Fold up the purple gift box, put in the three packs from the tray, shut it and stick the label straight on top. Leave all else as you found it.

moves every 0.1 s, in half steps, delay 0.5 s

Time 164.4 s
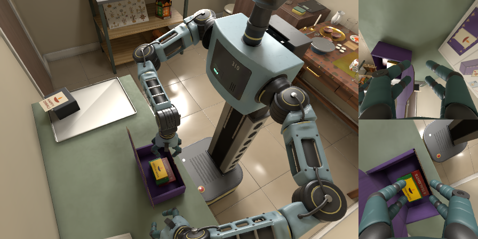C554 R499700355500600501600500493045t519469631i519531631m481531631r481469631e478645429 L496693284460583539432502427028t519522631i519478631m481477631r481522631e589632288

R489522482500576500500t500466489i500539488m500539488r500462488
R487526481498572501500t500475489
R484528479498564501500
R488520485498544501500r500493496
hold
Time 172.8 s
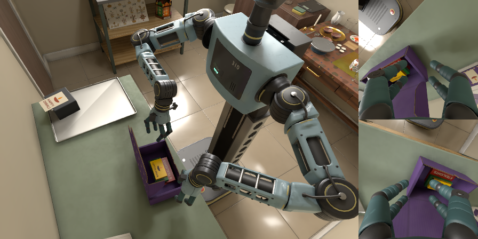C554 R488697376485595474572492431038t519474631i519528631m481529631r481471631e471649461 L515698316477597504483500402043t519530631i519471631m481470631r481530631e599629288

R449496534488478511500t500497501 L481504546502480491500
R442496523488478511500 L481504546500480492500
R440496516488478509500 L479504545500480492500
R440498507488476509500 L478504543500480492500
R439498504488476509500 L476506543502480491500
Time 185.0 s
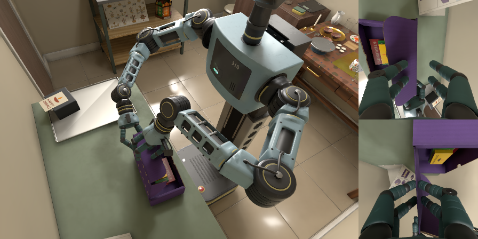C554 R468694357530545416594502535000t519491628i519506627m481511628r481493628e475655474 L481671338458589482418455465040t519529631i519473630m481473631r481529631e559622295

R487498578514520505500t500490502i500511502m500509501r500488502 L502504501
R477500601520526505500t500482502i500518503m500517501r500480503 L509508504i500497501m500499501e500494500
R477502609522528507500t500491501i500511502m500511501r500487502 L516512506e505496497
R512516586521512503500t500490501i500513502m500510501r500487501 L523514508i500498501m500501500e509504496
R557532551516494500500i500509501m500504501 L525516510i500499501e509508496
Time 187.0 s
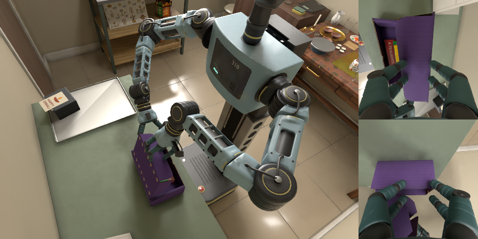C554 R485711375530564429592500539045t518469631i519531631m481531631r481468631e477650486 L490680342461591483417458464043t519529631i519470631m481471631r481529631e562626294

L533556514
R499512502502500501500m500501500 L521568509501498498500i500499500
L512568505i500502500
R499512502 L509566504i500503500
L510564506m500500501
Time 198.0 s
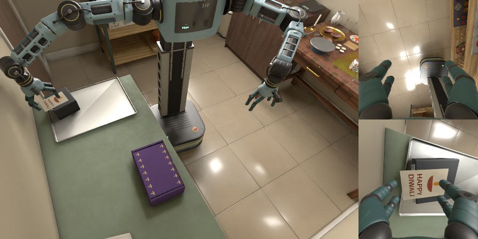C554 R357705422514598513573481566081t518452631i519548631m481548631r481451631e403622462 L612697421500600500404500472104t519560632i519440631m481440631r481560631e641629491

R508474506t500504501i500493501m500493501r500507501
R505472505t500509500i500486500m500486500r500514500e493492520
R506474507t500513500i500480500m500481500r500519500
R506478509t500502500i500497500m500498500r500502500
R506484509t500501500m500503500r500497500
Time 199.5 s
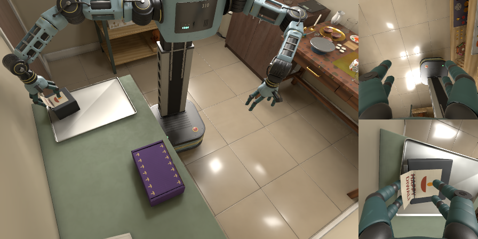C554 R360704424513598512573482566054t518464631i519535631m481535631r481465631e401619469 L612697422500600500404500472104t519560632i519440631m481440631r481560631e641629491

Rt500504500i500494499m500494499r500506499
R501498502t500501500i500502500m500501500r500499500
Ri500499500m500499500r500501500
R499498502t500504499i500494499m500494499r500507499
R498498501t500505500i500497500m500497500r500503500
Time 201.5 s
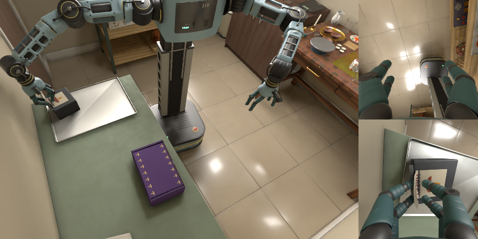C554 R357705422513598512573482566012t518486631i519514631m481514631r481487631e402622465 L612697422500600500404500472104t519560632i519440631m481440631r481560631e641629491

Rt500504499i500494498m500493498r500507497
Rt500501500i500498500m500496499r500505498
Rt500499501i500500501m500499500r500502500
R503498503i500501501m500501500r500501500
Rt500498500i500502500m500502500r500499500
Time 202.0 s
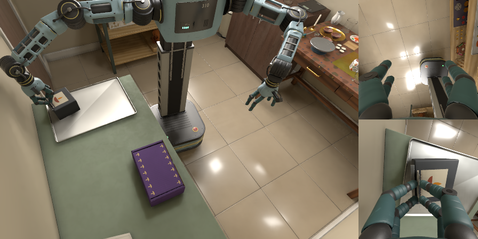C554 R357705422513598512573482566000t518492629i519507628m481508629r481493629e402622464 L612697422500600500404500472104t519560632i519440631m481440631r481560631e641629491

Rt500498500i500503500r500499500
Ri500503501m500502501
Rm500502501r500498501
Rm500501500r500499500
R501498502t500501500i500498500m500498500r500501500
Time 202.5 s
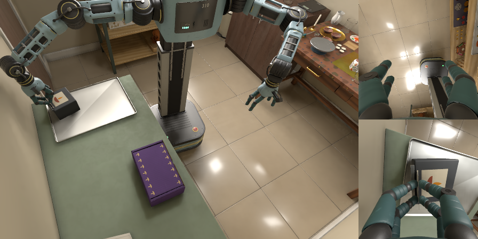C554 R357705422513598512573482566000t518492630i519507630m481508629r481493630e402622464 L612697422500600500404500472104t519560632i519440631m481440631r481560631e641629491

R498498499i500497499r500502499
R496498499
Rt500501500m500498499r500502499
R506490507
R517474518t500501500r500502500
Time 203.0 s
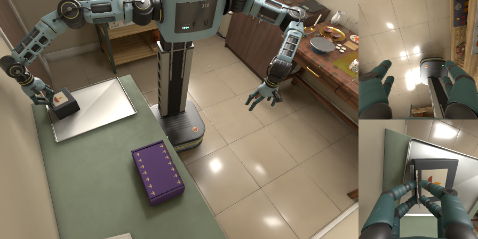C554 R357705422513598512573482566004t518490630i519511630m481510630r481492630e402622464 L612697422500600500404500472104t519560632i519440631m481440631r481560631e641629491

R527458526i500499500m500499500
R533448531
R533444533t500501500m500498500
R533444531r500502499e498466563
R533446531
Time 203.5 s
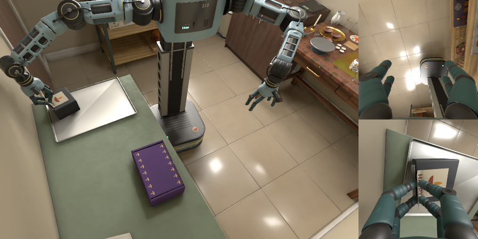C554 R357705422513598512573482566000t518492630i519508629m481508630r481493629e402622463 L612697422500600500404500472104t519560632i519440631m481440631r481560631e641629491

R535450532r500503499
R533450533
R528444528
R519438518
R509436510t500501499r500502499
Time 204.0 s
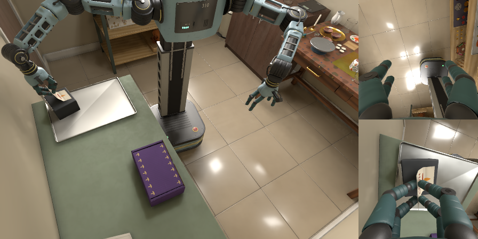C554 R364693428512599512573483566000t518493630i519507630m481508630r481494630e400613477 L612697422500600500404500472104t519560632i519440631m481440631r481560631e641629491

R525442500498488499500
R557454487496464499500i500499500e506488523
R589468475492440500500t500501500
R604478464492428500500
R607486458489424499500
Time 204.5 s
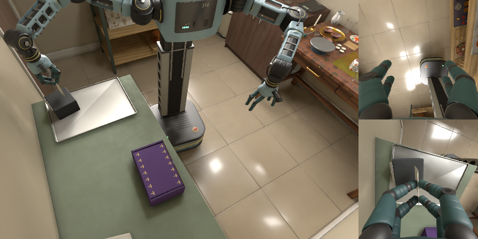C554 R369683433512599512573483566000t518493630i519507630m481508630r481494630e402606488 L612697422500600500404500472104t519560632i519440631m481440631r481560631e641629491

R605494450489424499500
R603498444489424499500
R602500440489426499500e491518465
R600500441489426499500r500503499e489524459
R600502441489426499500
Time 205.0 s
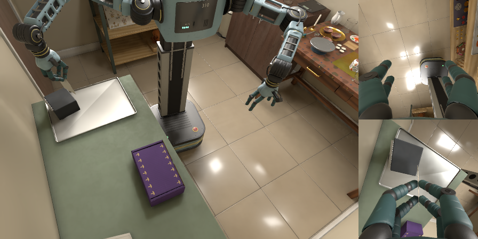C554 R381674429509599511552486584000t518493630i519508630m481508630r481494630e403603493 L612697422500600500404500472104t519560632i519440631m481440631r481560631e641629491

R598502441490426501500
R598502439490426501500
R598504439490426503500
R598504439493426506500
R600504439499428513500
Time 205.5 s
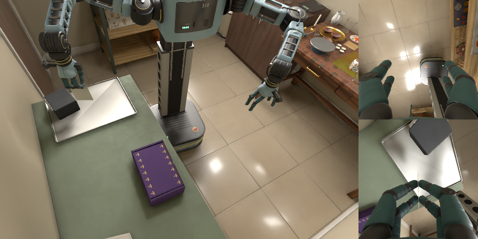C554 R405673415503600507493493599000t518493630i519508630m481508630r481494630e402605488 L612697422500600500404500472104t519560632i519440631m481440631r481560631e641629491

R600502439504430522500
R602502438505432528500
R601502436506434531500
R600504439506434531500
R600504439506434531500
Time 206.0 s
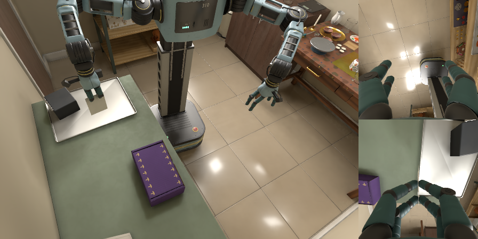C554 R426674401497600502441497580000t518493630i519508630m481508630r481494630e401610474 L612697422500600500404500472104t519560632i519440631m481440631r481560631e641629491

R600504439507434533500e591554391
R600504439507432533500e596534402
R597506437507432533500e599508412
R595508436507432533500e600488422
R590510433507432533500e598478433
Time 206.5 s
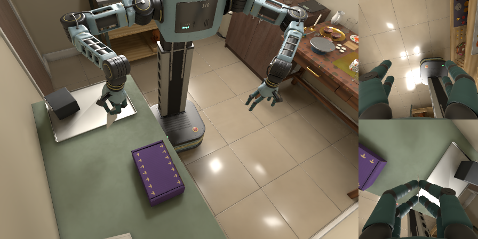C554 R447675387476597501411478541000t518493630i519508630m481508630r481494630e409626447 L612697422500600500404500472104t519560632i519440631m481440631r481560631e641629491

R588510432505432534500
R570510442505444526500
R543506466502466516500
hold
R500500500498496501500
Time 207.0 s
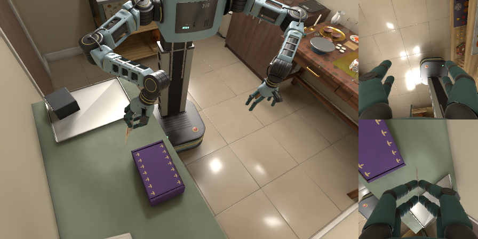C554 R468677372455589489411454492000t518493630i519508630m481508630r481494630e429632426 L612697422500600500404500472104t519560632i519440631m481440631r481560631e641629491

hold
hold
hold
B500500499
R501500502 B501501498
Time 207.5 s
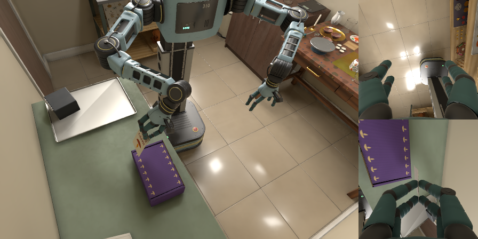C554 R479678362447582477426443466000t518493630i519508630m481508630r481494630e444630418 L612697422500600500404500472104t519560632i519440631m481440631r481560631e641629492

R501500502500498500500 B502502497
R502500501 B502502497
R505498503 B502502496
R505498505500498500500 B503502495
R505498505500496500500 B504503493
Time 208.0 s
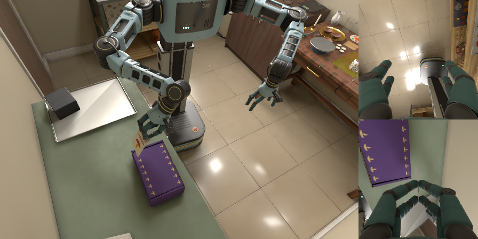C554 R479678362448582477425443466000t518493630i519508630m481508630r481494630e444630418 L612697421500600500404500473104t519560632i519440631m481440631r481560631e641629491

R507500502 B504503493
R509500502500496500500 B504504492
R509498504500496500500 B504504491
R509498504499496498500 B505505490
R510498506499494498500 B506505490
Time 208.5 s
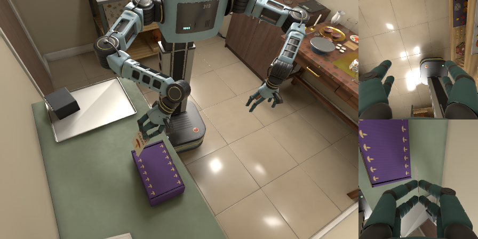C554 R479678362448582477425443466000t518493630i519508630m481508630r481494630e444630418 L612697419500600500403500474104t519560632i519440631m481440631r481560631e642629489

R511498503 B506505489
R513500503500494500500 B507506488
R514500505500494500500 B507506487
R514498507500492500500 B507507486
R516498506500492500500 B508507486
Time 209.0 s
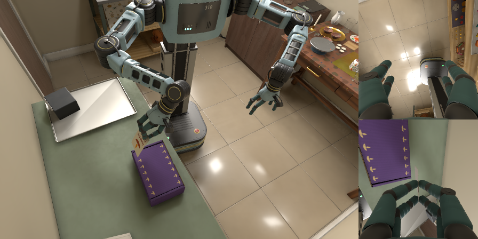C554 R478678362448582477425443466000t518493630i519508630m481508630r481494630e444630419 L611697415500600500403500477104t519560632i519440631m481440631r481560631e644629484

R516498504500492500500 B508507485
R518500504500492500500m500499499 B509507484
R518500504500492500500 B509508483
R518498506500492500500 B510508483
R520498505500492500500 B509508482
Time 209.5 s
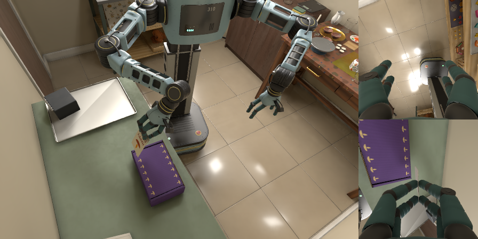C554 R478678362448582477425443466000t518493630i519508630m481508630r481494630e444630420 L611697408500600500402500482104t519560632i519440631m481440631r481560631e646629476

R520498507500492500500 B510509481
R519500508500492500500 B510509481
R520498507500490500500 B511509480
R522500505500490500500m500498500 B511510480
R522498505500490500500 B512510479
